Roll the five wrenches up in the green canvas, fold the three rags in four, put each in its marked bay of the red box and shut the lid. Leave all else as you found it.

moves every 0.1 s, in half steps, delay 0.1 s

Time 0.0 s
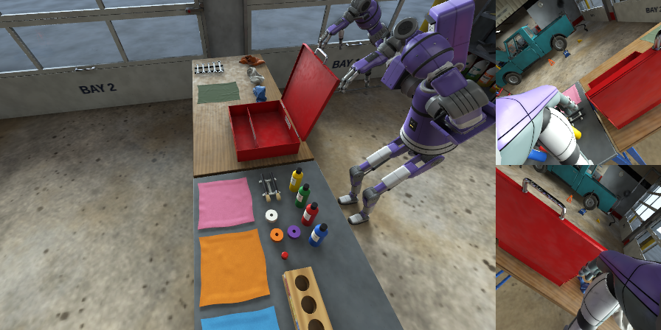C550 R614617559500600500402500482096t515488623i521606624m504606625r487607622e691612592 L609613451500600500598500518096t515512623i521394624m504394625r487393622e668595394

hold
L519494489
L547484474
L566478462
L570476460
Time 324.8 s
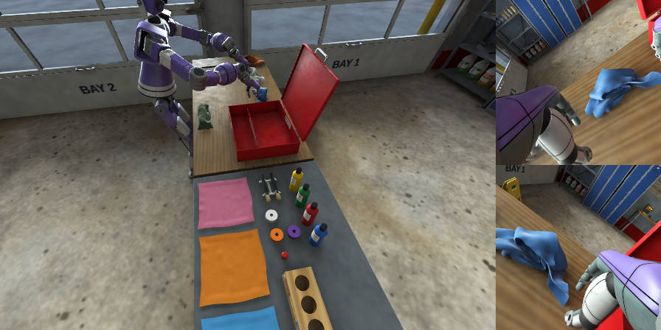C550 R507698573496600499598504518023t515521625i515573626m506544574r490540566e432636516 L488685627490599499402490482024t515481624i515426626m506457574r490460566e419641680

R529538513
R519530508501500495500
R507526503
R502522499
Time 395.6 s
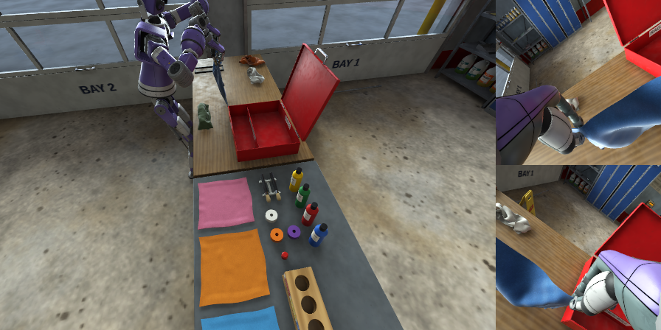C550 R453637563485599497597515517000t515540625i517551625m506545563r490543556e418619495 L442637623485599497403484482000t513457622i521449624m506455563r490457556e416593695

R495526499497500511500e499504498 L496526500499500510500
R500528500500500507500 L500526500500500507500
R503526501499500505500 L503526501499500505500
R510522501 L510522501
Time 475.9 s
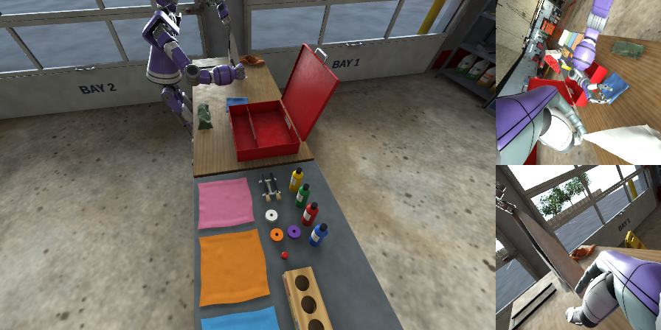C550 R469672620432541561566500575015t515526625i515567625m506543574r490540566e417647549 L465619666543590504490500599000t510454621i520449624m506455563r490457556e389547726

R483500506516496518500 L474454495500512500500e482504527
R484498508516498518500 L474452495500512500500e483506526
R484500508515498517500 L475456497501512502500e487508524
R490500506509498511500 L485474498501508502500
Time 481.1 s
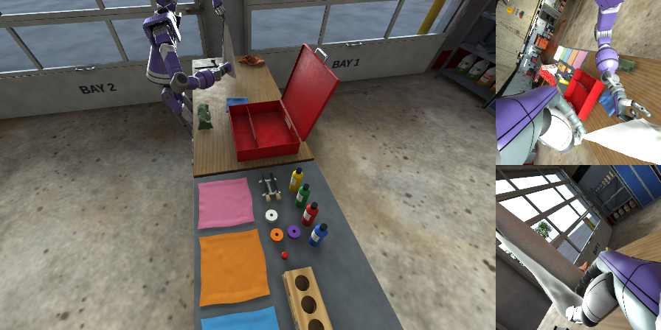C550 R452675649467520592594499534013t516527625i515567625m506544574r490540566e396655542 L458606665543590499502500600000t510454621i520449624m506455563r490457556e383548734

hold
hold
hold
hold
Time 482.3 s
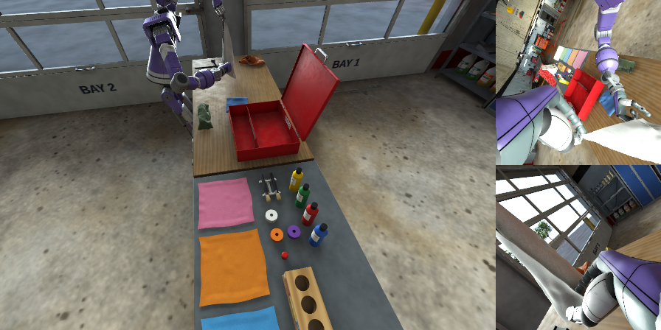C550 R452675649467520592594499534013t516527625i515567625m506544574r490540566e396655542 L458606665543590499502500600000t510454621i520449624m506455563r490457556e383548734

hold
hold
hold
hold
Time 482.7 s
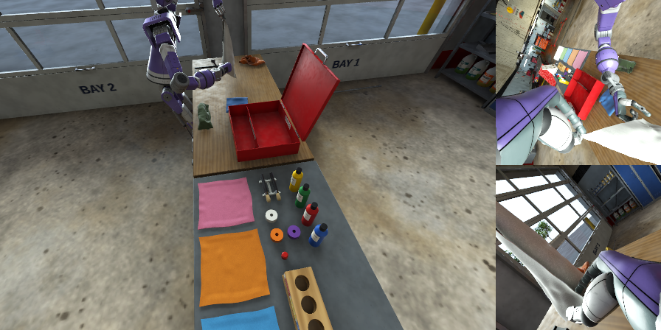C550 R452675649467520592594499534013t516527625i515567625m506544574r490540566e396655542 L458606665543590499502500600000t510454621i520449624m506455563r490457556e383548734

hold
hold
hold
R499500503498502501500t500502500i500498500
R499502505t500504499i500497499
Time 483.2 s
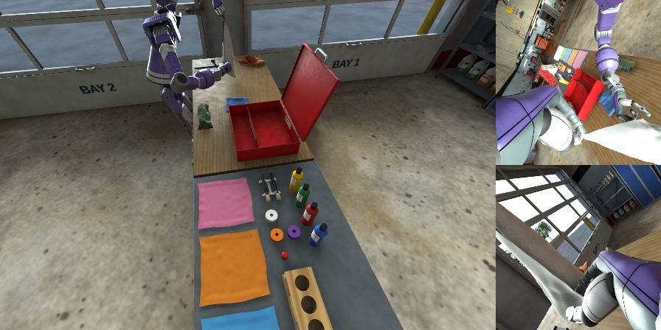C550 R452675649467520592594499534013t516527625i515567625m506544574r490540566e396655542 L458606665543590499502500600000t510454621i520449624m506455563r490457556e383548734

Rt500502500i500499500
Rt500502500
Rt500508498i501493499m500500499r500500499
Rt499501500i499499500m500500501r500500501
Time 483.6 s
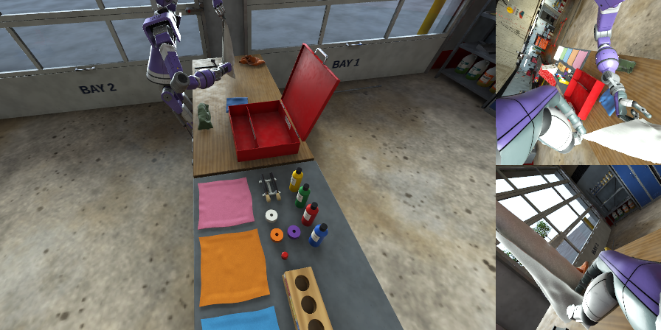C550 R452675650468520592594500533010t516530624i515565625m506543574r490540566e397654542 L458606665543590499502500600000t510454621i520449624m506455563r490457556e383548734

Rt500501500i500499500m500500501r500500501
Rt501507498i501494498m500500498r500500499
Rt499500500i500499500m500500499r500500499
Rt500506498i500494498m500500499r500500498
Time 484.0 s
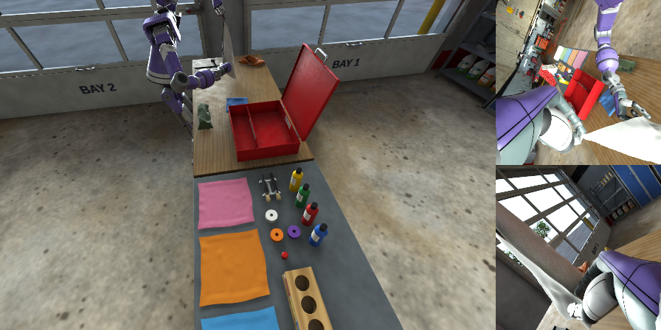C550 R452675650468520592594500533003t516534623i516561624m506543574r490540566e397654542 L458606665543590499502500600000t510454621i520449624m506455563r490457556e383548734

Rt499495502i499504502m500500502r500500501
Rt500500501i500501500m500500501
Rt501506499i501495499m500500498r500501499
Rt500499500i500500501m500501500r500500501
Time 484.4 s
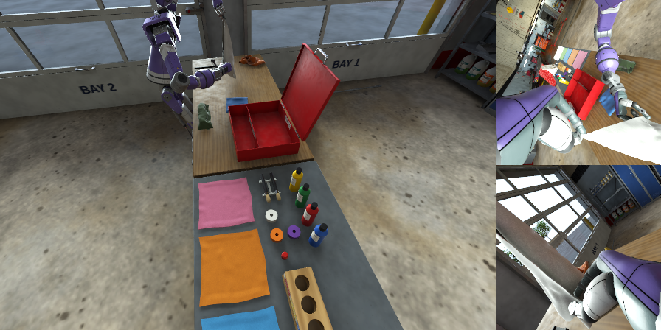C550 R452675650468520592594500533002t515535624i516561625m506543574r490540566e397654542 L458606665543590499502500600000t510454621i520449624m506455563r490457556e383548734

Rt500505498i500496499m500500499r500500499
Rt499498501i499503501m500500502r500500501
Rt500498501i499500500
Rt501504499i501494499m500500499r500500499
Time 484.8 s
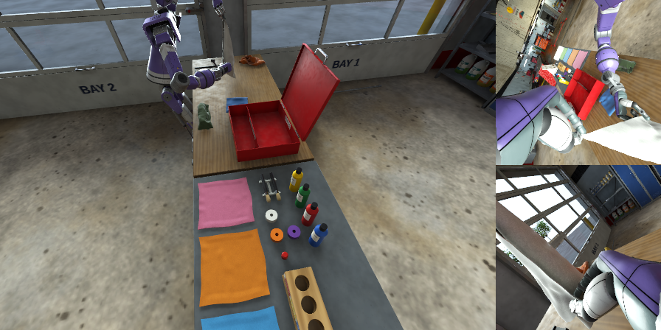C550 R452675650468520592594500533000t515539623i516557624m506544573r490540565e397654542 L458606665543590499502500600000t510454621i520449624m506455563r490457556e383548734

Rt500500501i500500501m500500501r500500501
Rt500501500i500499500m500500501r500500501
Rt500508497i501493497m500500498r500500498
Rt502517494i503484494
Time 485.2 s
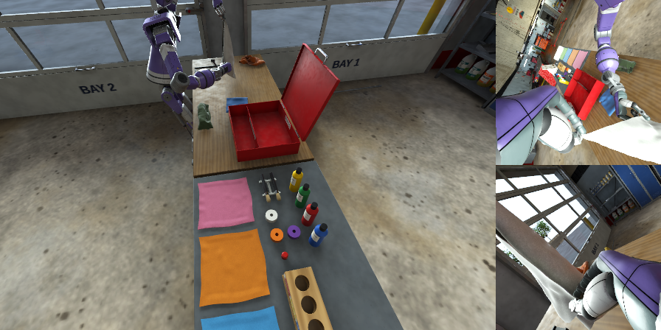C550 R452675650468520592594500533000t515538624i516557625m506543574r490540566e397654542 L458606665543590499502500600000t510454621i520449624m506455563r490457556e383548734

Rt502517493i503484493m500500497r500500497
Rm500500497r500500497
Rm500500497r500500497
Rm500500497r500500497
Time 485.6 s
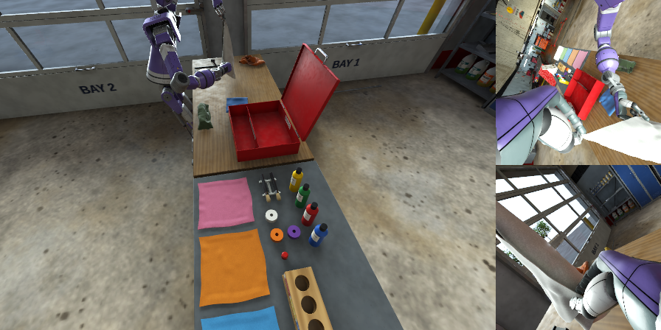C550 R452675650468520592594500533000t516542623i517553624m506544571r490540563e397654542 L458606665543590499502500600000t510454621i520449624m506455563r490457556e383548734

Rm500500497r500500497
Rm500500497
Rm500500497r500501497
Rm500500497
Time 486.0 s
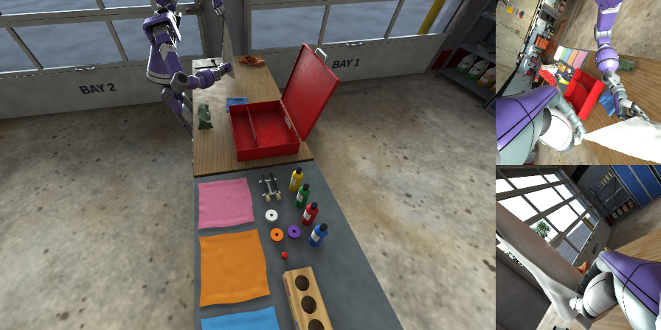C550 R452675650468520592594500533000t516542623i517553624m506544567r490541559e397654542 L458606665543590499502500600000t510454621i520449624m506455563r490457556e383548734

Rm500500497
Rm500501498r500501499
hold
Rr500502499
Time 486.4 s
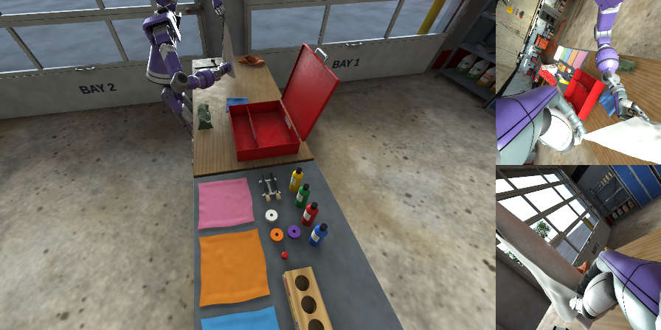C550 R452675650468520592594500533000t516542623i517553624m507545563r490542556e397654542 L458606665543590499502500600000t510454621i520449624m506455563r490457556e383548734

R500500500498500501500 L500500500497498499500
R501494495496500500500 L500502504488492503500e500514523
R503490489492500498500 L499504510480484505500e498524539
R503488489489500497500 L498506513475478508500e494528544
R503488489489500497500 L497506511475478508500e494530544
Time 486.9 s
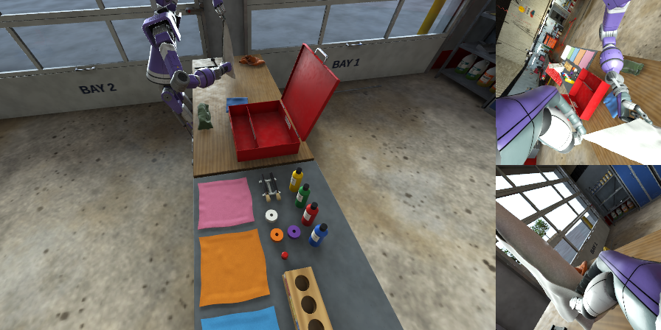C550 R452674649468524592594501533000t516542623i517553624m507545563r490544555e398651540 L458607666542591494495508600000t510454621i520449624m506455563r490457556e383551738

R503486486489500497500 L497506511474478507500e491532543
R503488486488502500500 L497506511474478507500e489530539
R503490486488500500500 L497508511474480507500e489530537
R503486486489500497500 L497504511474480507500e486526532
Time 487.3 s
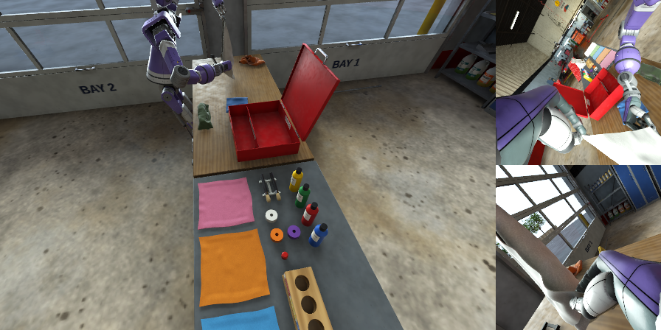C550 R452672646469532590595502532000t516542623i517553624m507545563r490544555e402641536 L457609668538591483478527594000t510454621i520449624m506455563r490457556e381557747

R502490487489500497500 L498508513474480511500e490528530
R502488487489500497500 L497506511477482512500e490526527
R503488486489500497500 L499504510477482512500e490522522
R502490487490500499500 L499504510475482513500
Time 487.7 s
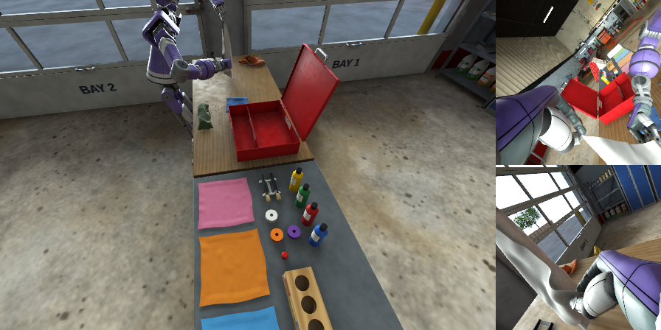C550 R453670643470540587595503532000t516542623i517553624m507545563r490544555e405632534 L456609670536589471462542582000t510454621i520449624m506455563r490457556e378563754

R502490487490500499500 L496506509475484513500
R503488486489500497500e504466495 L497504511477482512500
R502490487487500498500 L497506511478482513500
R503488489487500498500 L499506510476484514500
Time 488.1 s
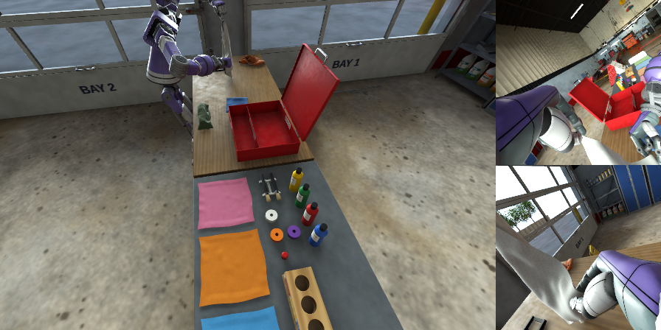C550 R454668640470546584595504531000t516542623i517553624m507545563r490544555e405625532 L456610671532586461449551570000t510454621i520449624m506455563r490457556e376567758

R503490489489500497500 L499510510477484516500
R503488489489500497500 L499506510479484515500
R503488489489500497500 L498504508482486516500
R503488489490502499500 L498506508482486516500
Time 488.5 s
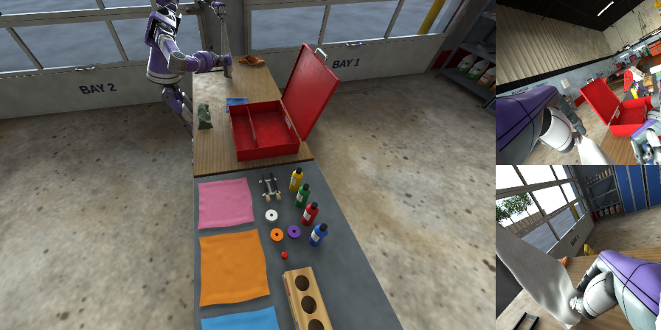C550 R454666637472555579595505531000t516542623i517553624m507545563r490544555e405621531 L455612673529581449434555551000t510454621i520449624m506455563r490457556e374570760

R503488489490502499500 L498506508482486516500
R503488489489500497500 L498508508482486516500
R503488489489500497500 L498506508480486517500
R503488489487500498500 L498508508481486519500
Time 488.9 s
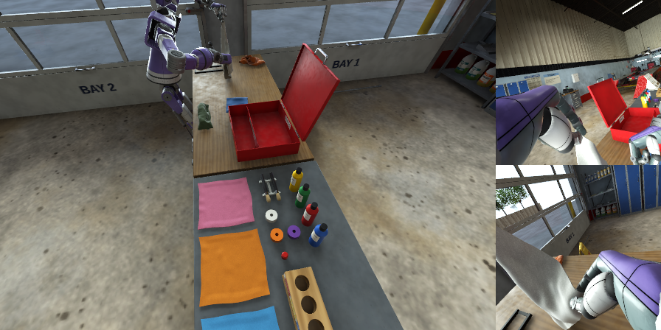C550 R455663635473561574595506529000t516542623i517553624m507545563r490544555e404619530 L454613675525576440423553535000t510454621i520450624m506455563r490457556e372572762

R503486489487500498500 L496510509482486520500
R503484489487500498500 L498508508484486524500
R502484487485500498500 L499510510485486525500e495496499
R502484487485500498500 L499510510482484525500e493504504
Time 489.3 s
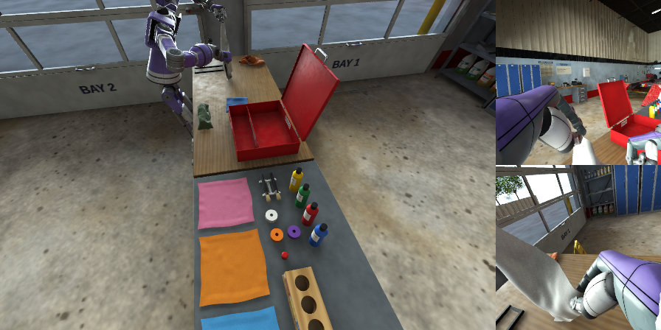C550 R456661632474569568596507529000t516542623i517553624m507545563r490544555e403617530 L454615676520570432412543519000t510454621i520450624m506455563r490457556e371573763

R503484489486500497500 L496510509482484525500e494510506
R503482489486500497500 L496508509483484526500e494510506
R503482489485500498500 L497512507487484529500e497502502
R503482489485500498500 L499510505490484527500e498492497
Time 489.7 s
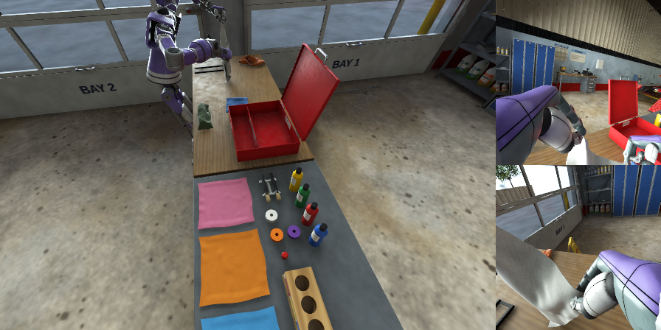C550 R456657629476576560596508527000t516542623i517553624m507545563r490544555e403616530 L453617678516564425404527503000t510454621i520450623m506455563r490457556e369574764

R503484489485500498500 L499510505493484527500e498490497
R503482489485500498500 L497510507493484527500e500492496
R504482491485502498500 L497512507493484527500e501492495
R503482489486502497500 L497510507495486526500e501496497
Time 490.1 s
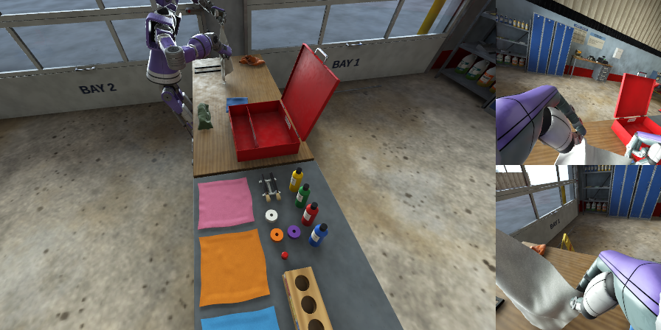C550 R457654626478583551596509526000t516542623i517554624m507545563r490544555e405614530 L452619679512562422401506490000t510454621i520450623m506455563r490457556e369573763

R504478488484500496500 L497512507502488522500e503498498
R503472486479500496500 L496514505510490517500e508498498
R503472486477500497500 L495514503515490517500e511496496
R504474488477500497500 L496516505516490516500e515496493
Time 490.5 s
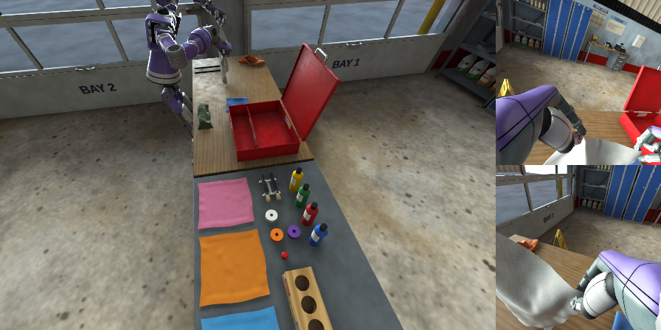C550 R458649623482590540597509524000t516542623i517554624m507545563r490544555e407613531 L451622681509565424403490480000t510454621i520450623m506455563r490457556e370573763

R505472490477502497500 L497516502523494512500e520492490
R505468490479502496500 L496514500527498507500e521484485
R504472488479500496500 L496518500531500505500e526484482
R504472491477500497500 L497516499531500505500e528484481
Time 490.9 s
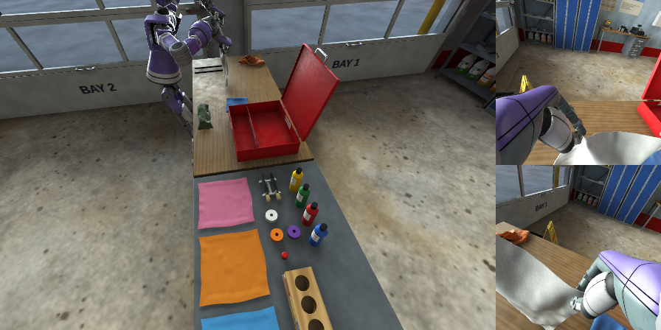C550 R459643620484596525597511521000t516542623i517554624m507545563r490544555e413611535 L450626682506577436405485473000t510454621i520450624m506455563r490457556e374571761

R503474493479500496500 L496514498529500506500e532486479
R502478496484500496500 L498514497526500505500e532488479
R502480496485500498500 L498512497525502503500e530488477
R501482495485500498500 L497512495525500503500e534494479
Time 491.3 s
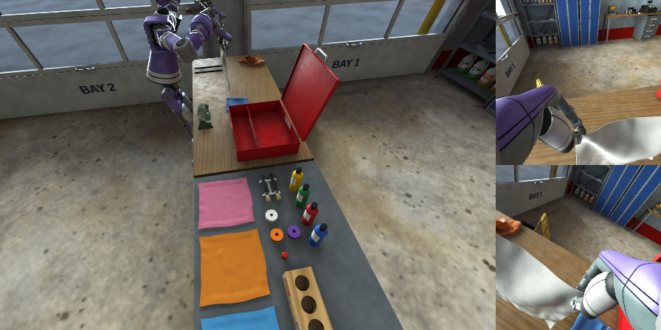C550 R460637617487599510598510520000t516542623i517554624m507545563r490544555e418608538 L449629682503589454405487470000t510454621i520450624m506455563r490457556e380568756

R502480496485500498500 L497510495524500504500e536498478
R502482496487502498500 L498512497522500505500e533496478
R501488497492502498500 L499508498515500502500e521496485
Rt501515494 Le508498493
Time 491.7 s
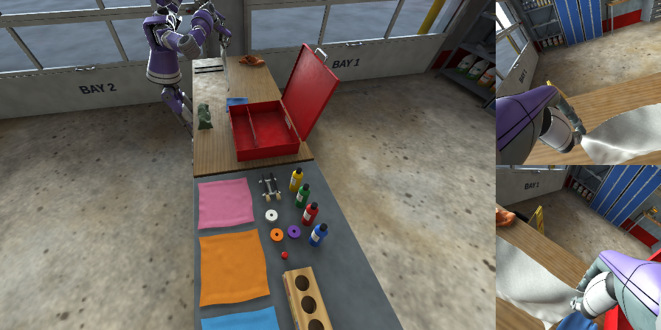C550 R461633616489599500598511518000t516542623i517554624m507545563r490544555e423606542 L449632682499596471406489468000t510454621i520450624m506455563r490457556e388567752

R500500500
L500500500
hold
hold
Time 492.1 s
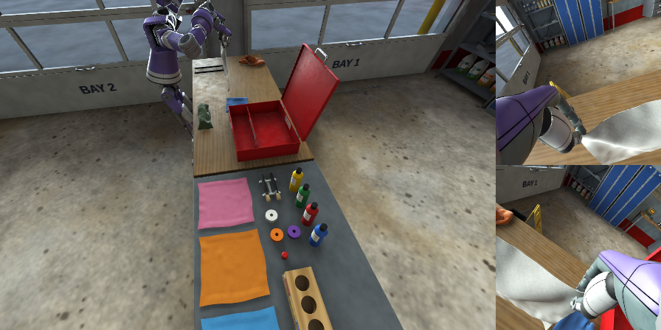C550 R461633616490599498598510517000t516542623i517554624m507545563r490544555e423605542 L449633682499596474406491468000t510454621i520450624m506455563r490457556e389566751

hold
L502502499
hold
L500500500
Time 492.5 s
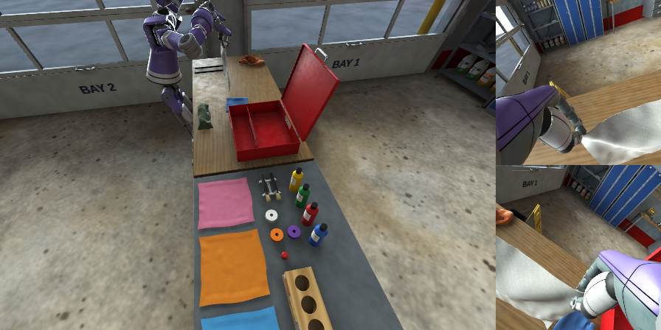C550 R461633616490599498598510517000t516542623i517554624m507545563r490544555e423605542 L449633682499596473406490468000t510454621i520450624m506455563r490457556e389566751

hold
hold
R489506497499500505500 L487506498497500507500e500512512
R475514494497500511500 L476512498496500512500e503524517
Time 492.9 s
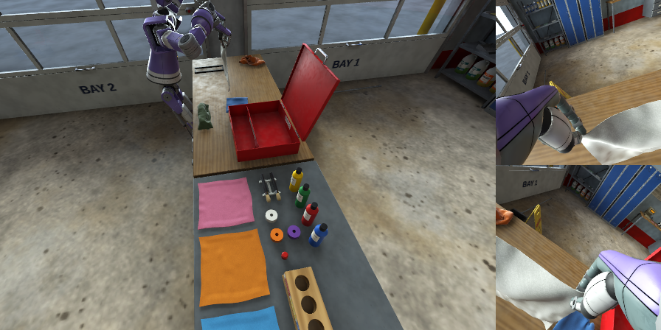C550 R461633616490599498598510517000t516542623i517554624m507545563r490544555e423605542 L449633682499596473406490468000t510454621i520450624m506455563r490457556e389566751

R471516494498500513500 L471516501497500514500e501520513
R473514493498500513500 L469516500497500514500
R472514491498500513500 L471514499496500512500
R473516493498498513500 L472516500496500512500
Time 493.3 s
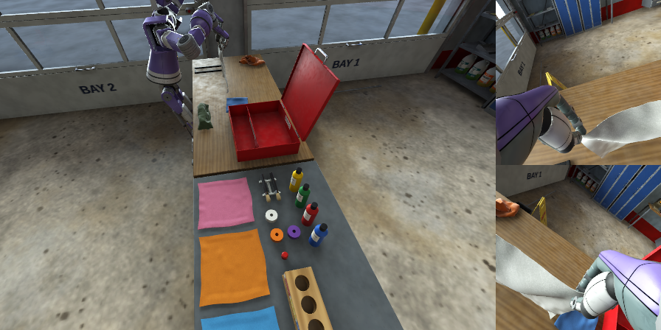C550 R455636614481598497597519517000t516542623i517554624m507545563r490544555e422606541 L443636682490595470407481468000t510454621i520450624m506455563r490457556e389570754

R485518498499498510500 L484518500498500508500
R495522499499500505500 L495524499499500505500
R502526499499500505500 L500526500499500505500
R504526500 L503524501
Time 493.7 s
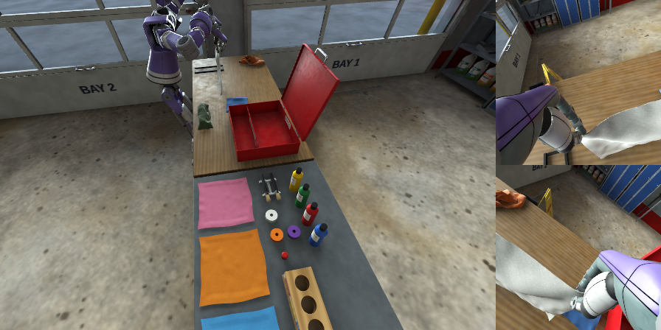C550 R451640613474597495595526517000t516542623i517554624m507545563r490544555e421607540 L438640681484593468409474469000t510454621i520450624m506455563r490457556e389573755

R510524501500500500500 L510524501
R516522504500500496500 L518524503501500497500
R521522504501500495500 L521522504501500495500
R521522504501500495500 L521520504503500493500
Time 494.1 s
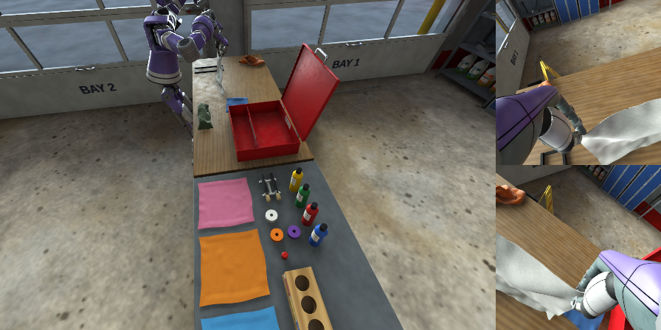C550 R453645614474596495595526518000t516542623i517554624m507545563r490544555e421609541 L441645682483593468409473469000t510454621i520450624m506455563r490457556e392575755

R521522504501502495500 L521522504501500495500
R523522503501502495500 L523522503501500495500e513506494
R526526505 L525526503e516506492
R528526504e509506506 L528526504e516510492
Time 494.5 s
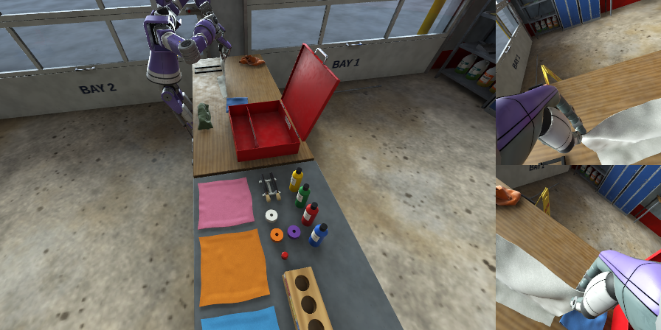C550 R458650615478597496596523517000t516542623i517554624m507545563r490544555e422612541 L446650683487594469408477469000t510454621i520450624m506455563r490457556e395577754

R531528505499500498500e509506506 L532528506
R531524505 L532524506501500497500
R529528506 L529526506
R531528505502500499500 L529528506
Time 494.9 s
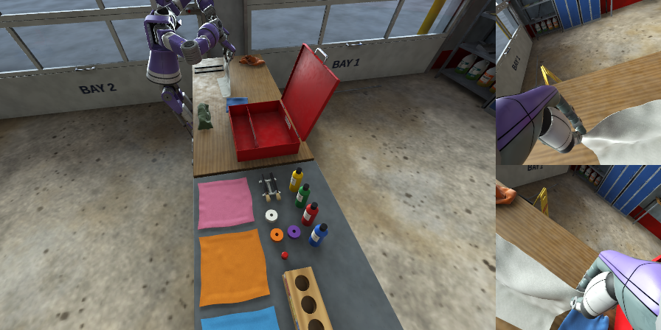C550 R465656616479598496596522517000t516542623i517554624m507545563r490544555e424613543 L452656684488595470408478469000t510454621i520450624m506455563r490457556e399580753

R531526505 L531526505
R531526505501500497500 L531526505501500497500
R529526506 L531526505
R529528506 L531528505
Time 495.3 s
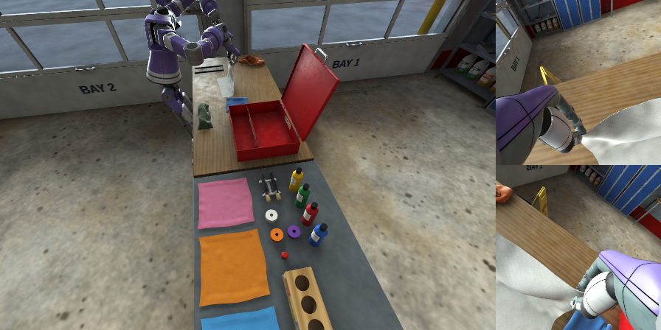C550 R471662617479598496596521517000t516542623i517554624m507545563r490544555e426616545 L459662685489595470407479469000t510454621i520450624m506455563r490457556e403584751

R531524505501500497500 L531526505
R531524505 L529522506501500497500
R531522505501500497500 L532522506e516510488
R529522506500500496500 L531522505501498497500
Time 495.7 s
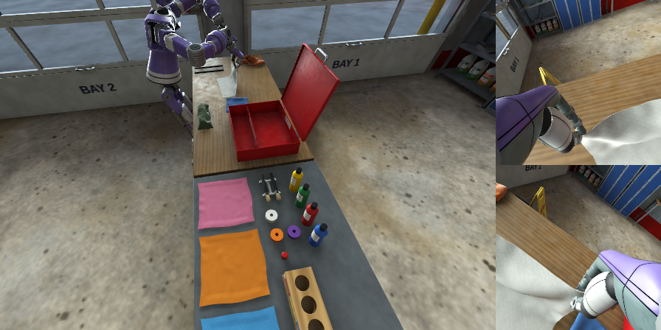C550 R478668618480598497596520517000t516542623i517554624m507545563r490544555e428619548 L466668686490595470407480469000t510454621i520450624m506455563r490457556e407588749

R532522506 L531522505501498497500
R534522505501500497500 L531522505501500497500
R531522505 L531522505501500497500e513526494
R530522503501500497500 L531522505501500497500e512534500
